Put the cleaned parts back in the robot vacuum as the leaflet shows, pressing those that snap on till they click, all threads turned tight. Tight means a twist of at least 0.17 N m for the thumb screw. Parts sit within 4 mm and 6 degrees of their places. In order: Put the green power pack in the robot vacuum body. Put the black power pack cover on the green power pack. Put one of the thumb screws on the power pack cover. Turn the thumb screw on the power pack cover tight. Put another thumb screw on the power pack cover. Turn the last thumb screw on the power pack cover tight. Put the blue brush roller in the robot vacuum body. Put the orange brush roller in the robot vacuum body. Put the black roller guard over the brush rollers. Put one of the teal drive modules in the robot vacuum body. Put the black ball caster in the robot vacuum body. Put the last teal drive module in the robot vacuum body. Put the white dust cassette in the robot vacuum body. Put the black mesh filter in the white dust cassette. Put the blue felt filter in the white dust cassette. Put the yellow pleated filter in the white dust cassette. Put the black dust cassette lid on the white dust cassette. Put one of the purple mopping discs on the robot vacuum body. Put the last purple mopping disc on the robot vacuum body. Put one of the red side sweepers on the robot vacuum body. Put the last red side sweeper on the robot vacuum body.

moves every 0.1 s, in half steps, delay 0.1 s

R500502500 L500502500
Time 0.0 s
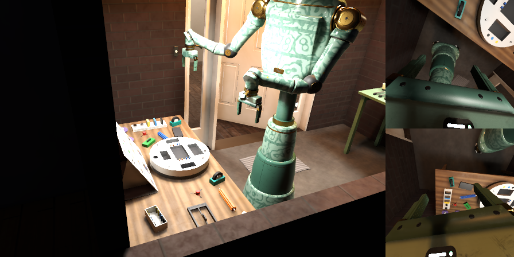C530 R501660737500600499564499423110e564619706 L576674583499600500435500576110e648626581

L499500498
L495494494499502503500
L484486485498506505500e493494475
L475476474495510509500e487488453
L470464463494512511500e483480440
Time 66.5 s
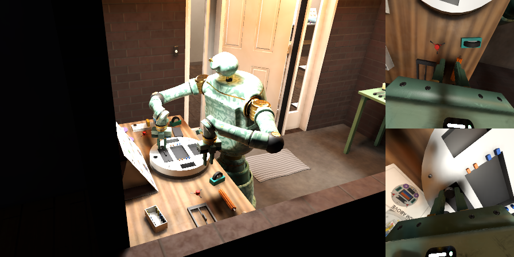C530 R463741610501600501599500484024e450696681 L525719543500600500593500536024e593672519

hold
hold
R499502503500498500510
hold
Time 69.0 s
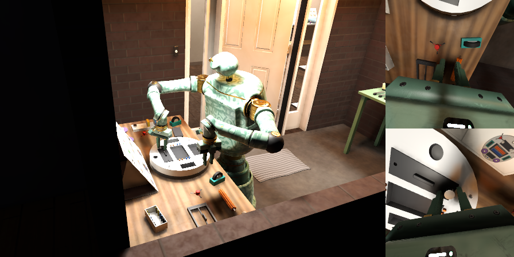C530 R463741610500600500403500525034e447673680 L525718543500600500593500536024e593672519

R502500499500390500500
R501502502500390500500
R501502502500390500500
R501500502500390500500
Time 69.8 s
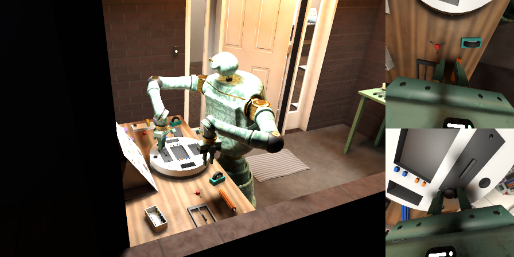C530 R463741610500600500483500401034e447664678 L525718543500600500593500536024e593672519

R502502499500398500500
R500502500502436499500
R500502500500476500500
R501500502
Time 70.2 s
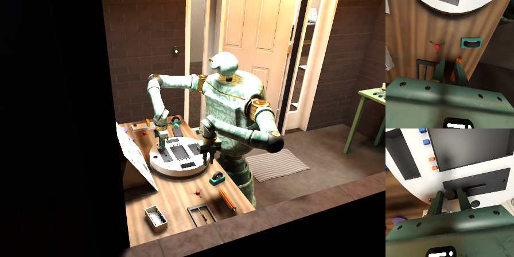C530 R463741610500600501541500409034e448662677 L525718543500600500593500536024e593672519

hold
R501502502500502500492
R500502500
hold
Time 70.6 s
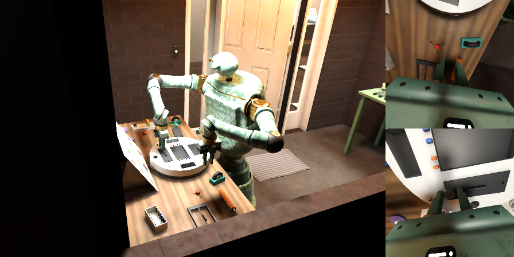C530 R463741611500600500541500409026e448662677 L525718543500600500593500536024e593672519

R503500501500500500492
R503502501
hold
hold
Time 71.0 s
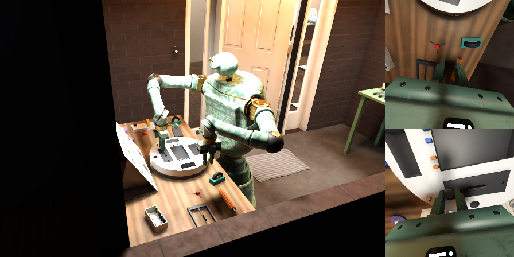C530 R463741610500600500541500409023e448662677 L525718543500600500593500536024e593672519

R503502501500500500492
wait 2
R503502501500546500500
R503502501500590500500
R503502501500608500500
R503502501500610500500
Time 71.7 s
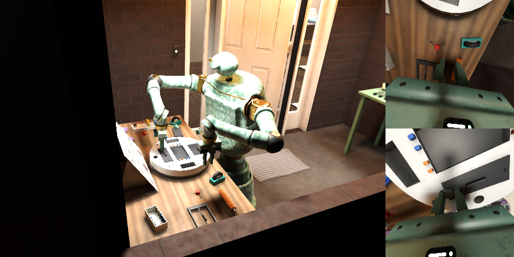C530 R462741611500600500500500400023e447664678 L525718543500600500593500536024e593672519

R502502499500612500500
R502502499500612500500
R502502499500612500500
R502502499499612498500
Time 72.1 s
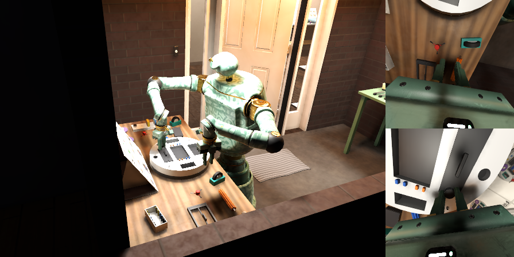C530 R463741611500600501427500432023e447668679 L525718543500600500593500536024e593672519

R502502499499612498500
R502502499500610500500
R500502500500610500500
R499502498498612501500
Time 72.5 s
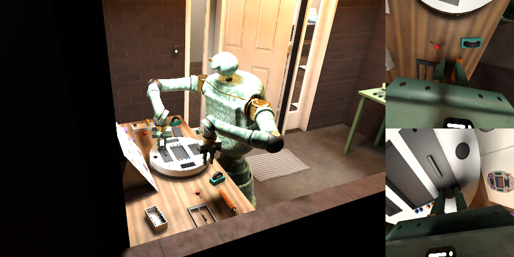C530 R463741611500600501400500506023e447673680 L525718543500600500593500536024e593672519

R499500498498612501500
R499500498498610501500
R499500498498610501500e502532504
R499500498498610501500
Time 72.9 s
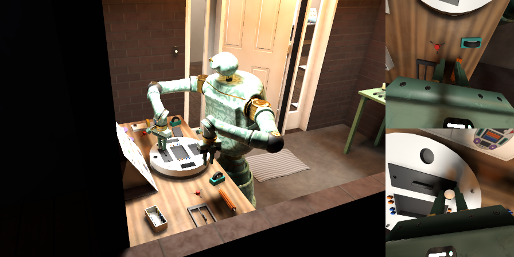C530 R463741611500600501437500578023e447679680 L525718543500600500593500536024e593672519

R497500499498608501500
R498500501498610501500
R498500501498610501500
R498500501500610500500
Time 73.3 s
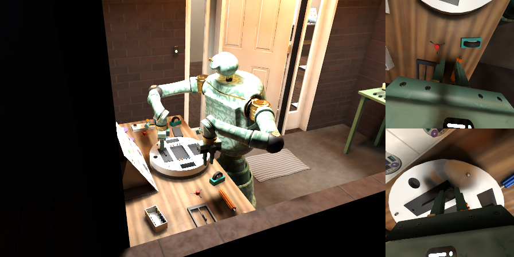C530 R463741610501600501514499599023e447685681 L525718543500600500593500536024e593672519

R498500501500610500500
R498500501500610500500
R498500501501610502500
R499500503501610502500
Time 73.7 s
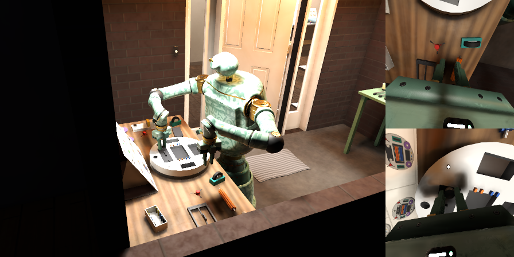C530 R463741610501600501582499558023e449690681 L525718543500600500593500536024e593672519

R499500503498610501500
R499500503498602501500
R499500503500564500500
R499500503500524500500
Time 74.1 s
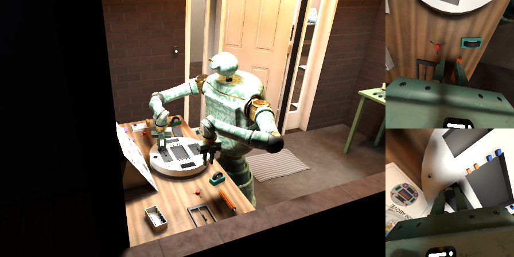C530 R463741610500600500599500486023e450696681 L525718543500600500593500536024e593672519

hold
hold
R499500503500500500510
hold
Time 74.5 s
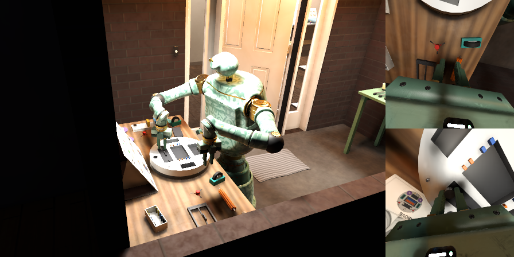C530 R463741610500600500598500481026e450696681 L525718543500600500593500536024e593672519

hold
hold
hold
hold
R503502501500456500500
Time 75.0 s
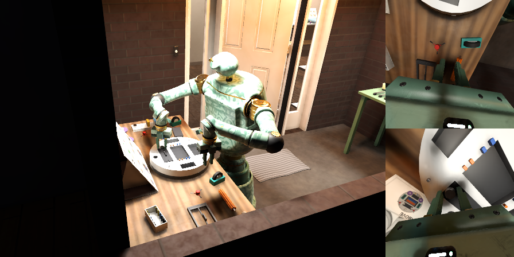C530 R463741610500600500598500481033e450696681 L525718543500600500593500536024e593672519

R503502501500412500500
R500502500500396500500
R500502500500396500500
R500500500500396500500
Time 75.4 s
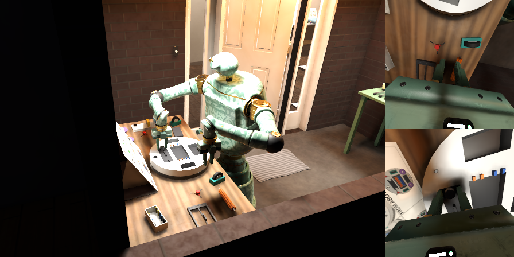C530 R463741610500600500587499549033e449690681 L525718543500600500593500536024e593672519

R501500502500396500500
R501502502500394500500
R503502501500396500500
R500500500500396500500
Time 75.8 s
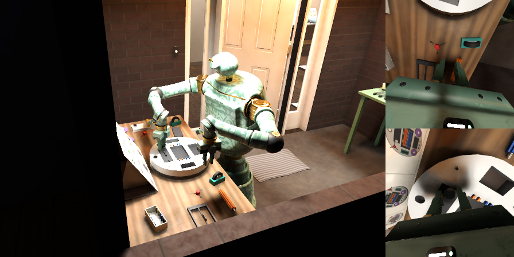C530 R463741611500600501527499596033e447684681 L525718543500600500593500536024e593672519

R500500500500396500500
R500502500500396500500
R503502501500396500500
R503500501500396500500
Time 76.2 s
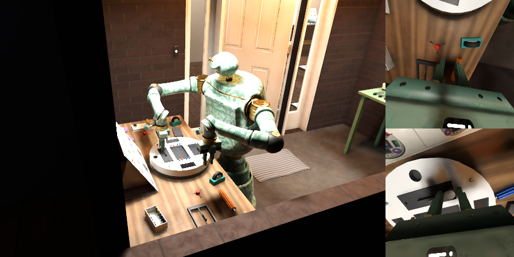C530 R463741610500600501452499588033e447679680 L525718543500600500593500536024e593672519

R500500500500394500500
R500502500500396500500
R500502500500396500500
R501500502500396500500
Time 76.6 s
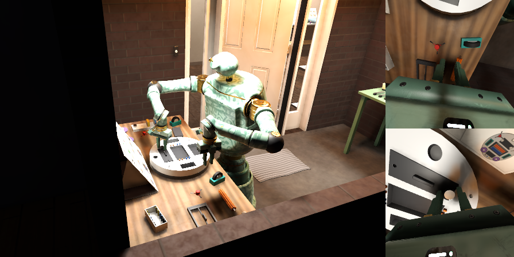C530 R463741610500600501404500528033e447673680 L525718543500600500593500536024e593672519

R501500502500396500500
R503502501500396500500
R502502499500394500500
R500500500500396500500
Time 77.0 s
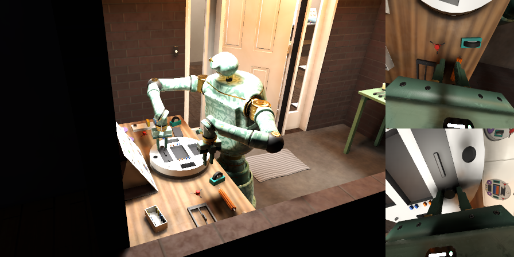C530 R463741610500600501412500452033e447669679 L525718543500600500593500536024e593672519

R500500500500396500500
R501502502502396499500
R500502500502396499500
R500502500500396500500
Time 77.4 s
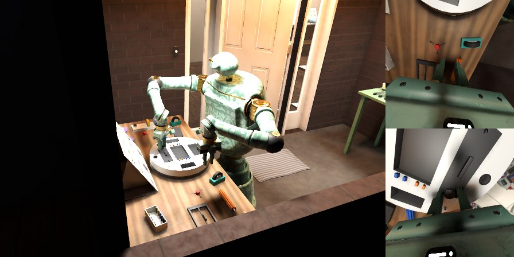C530 R463741610500600501471501404033e447665677 L525718543500600500593500536024e593672519

R501500502500396500500
R503500501500396500500
R500502500500396500500
R500502500500396500500
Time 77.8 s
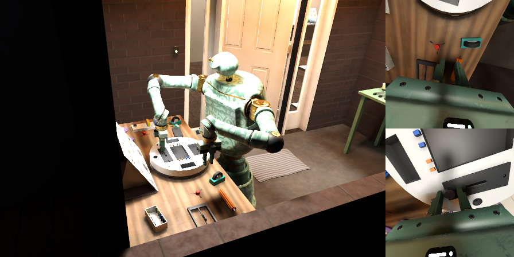C530 R463741610500600500547500412033e448662677 L525718543500600500593500536024e593672519

R501500502500402500500
R503500501502438499500
hold
R500502500500498500500
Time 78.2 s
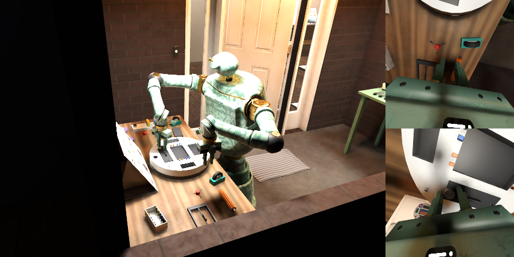C530 R463741610500600501582500442033e448660676 L525718543500600500593500536024e593672519

hold
R500502500500500500492
hold
R501502502500500500492
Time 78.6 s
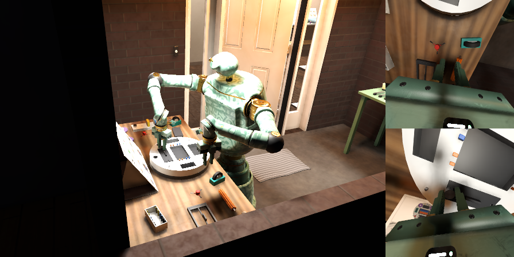C530 R463741610500600501582500442025e448660676 L525718543500600500593500536024e593672519

hold
hold
hold
R501502502500544500492
R501502502500588500500
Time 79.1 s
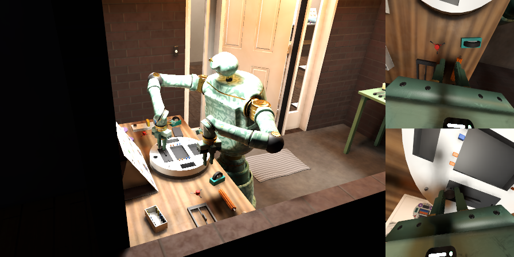C530 R463741610500600501574500433023e448660676 L525718543500600500593500536024e593672519

R501502502500604500500
R503502501500604500500
R503502501500604500500
R503500501500606500500
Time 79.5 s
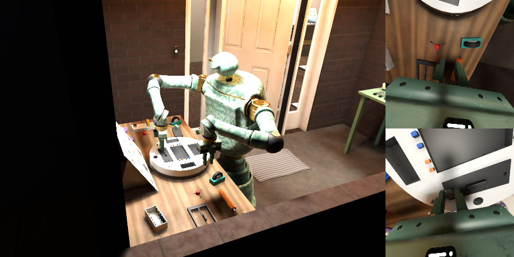C530 R462741611500600501506501400023e447663677 L525718543500600500593500536024e593672519

R503500501500606500500
R502500499500606500500e497524508
R502500499500604500500
R502500499500604500500
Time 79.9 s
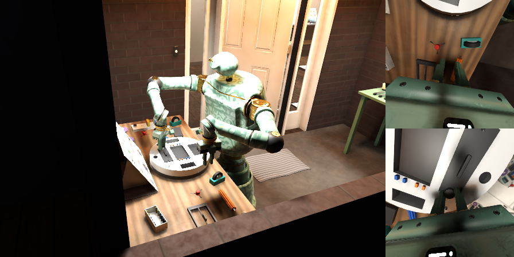C530 R463741611500600501433501425023e447668678 L525718543500600500593500536024e593672519

R502500499498604501500
R502500499498606501500
R500500500500606500500
R500500500500606500500
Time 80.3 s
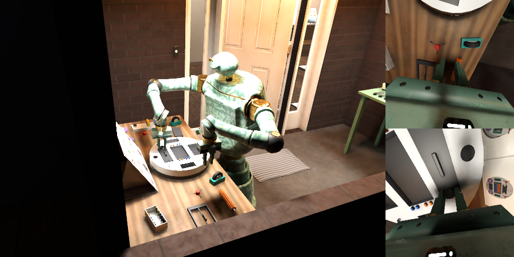C530 R463741611501600501400501494023e447672680 L525718543500600500593500536024e593672519

R499500498500604500500
R499500498500604500500
R499500498498604501500
R499500498499606503500
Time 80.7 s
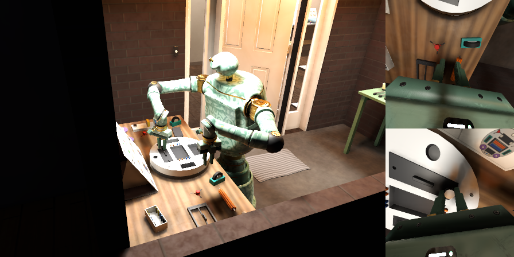C530 R463741611501600501425500566023e447677680 L525718543500600500593500536024e593672519

R499500498501606502500
R497500499500604500500
R498500501500604500500
R498500501501606502500
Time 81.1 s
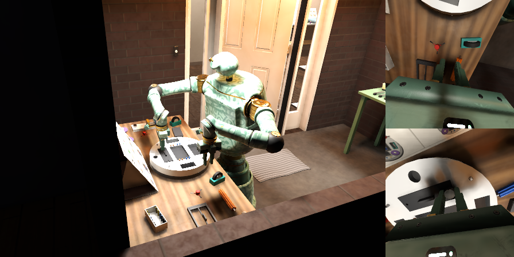C530 R463741610501600501493499600023e447682681 L525718543500600500593500536024e593672519

R498500501501606502500
R498500501498604501500
R498500501498606501500
R498500501500606500500
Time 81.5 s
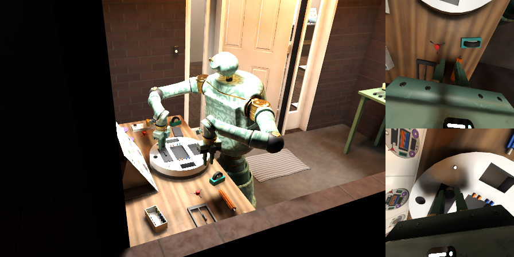C530 R463741610501600500566499576023e448687681 L525718543500600500593500536024e593672519

R498500501500606500500
R498500501500600500500
R500500500500564500500
hold
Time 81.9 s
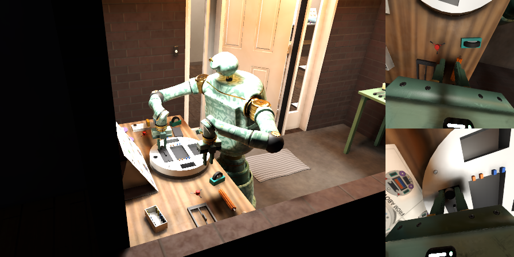C530 R463741611501600500598499520024e449692682 L525718543500600500593500536024e593672519

R500502500501504502500
hold
hold
R500502500498500501517
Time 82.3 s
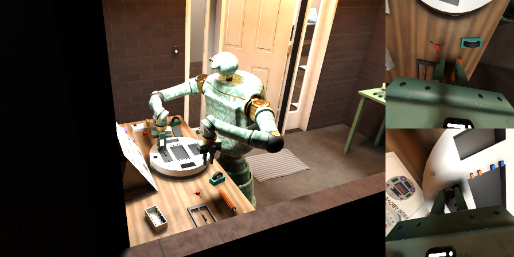C530 R463741611501600501598499518023e449692681 L525718543500600500593500536024e593672519

hold
hold
hold
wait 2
R500476500
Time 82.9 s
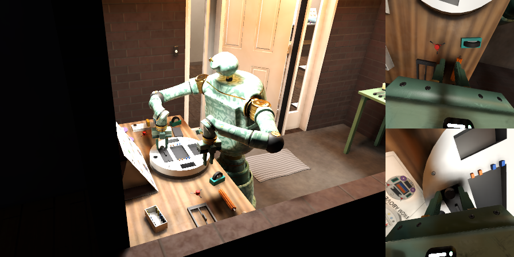C530 R463741611500600500598500518040e449693682 L525718543500600500593500536024e593672519

R496450506500496500500
R479446536500482500500
R459458572502464499500
R444476597500448500500
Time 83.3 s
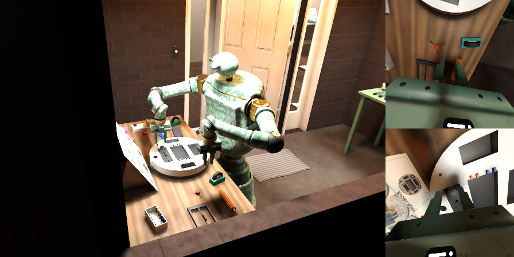C530 R458731618500600500595500531040e447685689 L525719543500600500593500536024e593672519

R435494607500436500500
R434502610503432501500
R435504612503432501500
R435504612502432499500
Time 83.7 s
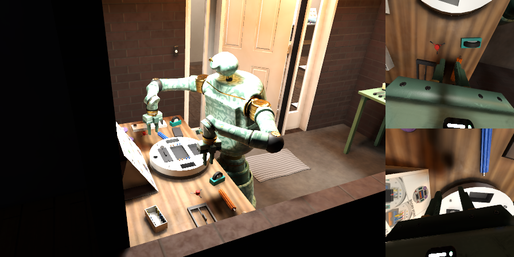C530 R444730641500600500569500572040e448679713 L525718543500600500593500536024e593672519

R435504612502430499500
R434504610501432502500
R434504610501432502500
R434504610501432502500
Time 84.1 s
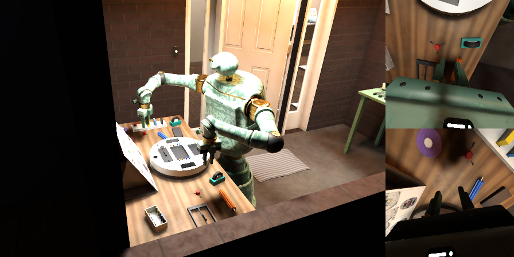C530 R429731665500600500525500597040e455675732 L525718543500600500593500536024e593672519

R434504610503432501500
R435508612503430501500
R437512607500430500500
R443532595500430500500
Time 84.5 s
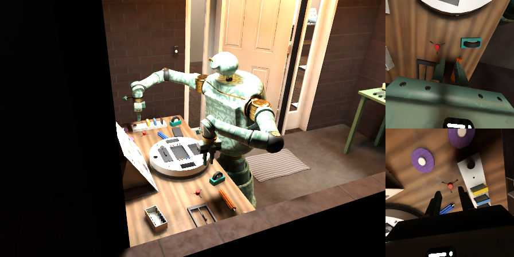C530 R415732688500600500474501597040e462673743 L525718543500600500593500536024e593672519

R453552579501432502500
R471566551503436501500
R487566524501444502500
R494554507501462502500
